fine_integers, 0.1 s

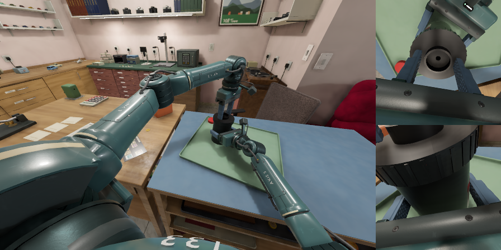R 614 209 924, 52 81 -26, 84 -54 0, 87. L 610 202 1022, 0 1 -100, -97 25 0, 55. Base. Camera 101 51 1320, 66 47 -58, 58 -82 0
61357,20853,92351,-18643,-10088,-14195,8729,60987,20198,102178,-19223,24765,48,5540,0,0,0

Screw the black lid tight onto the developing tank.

61351,20852,92394,-18614,-10081,-14221,7900,60988,20198,101978,-21411,22904,58,3540,4,-11,-1
